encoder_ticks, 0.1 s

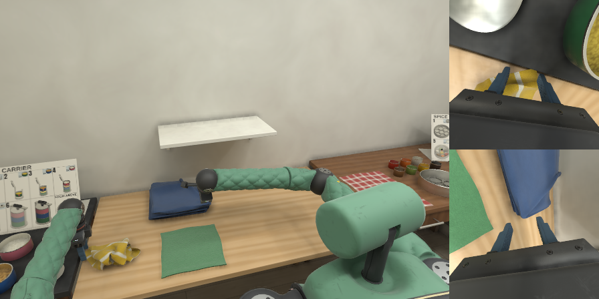R joints 93 -2 -80 94 50 -98 -5, 732 327 160, 67 6 -74, 74 6 67, 50. L joints 94 89 -90 88 90 -94 99, 625 832 24, -1 0 -100, 99 17 -1, 58. Torso joints 456. Base. Camera -326 397 850, 90 -15 -41, -17 -98 -2
3102,2023,1137,3121,2620,930,1997,50,3114,3056,1026,3048,3069,980,3173,58,456,0,0,2048

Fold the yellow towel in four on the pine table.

3102,2023,1137,3121,2620,930,1997,50,3107,3058,1023,3051,3066,993,3174,55,456,0,0,2048
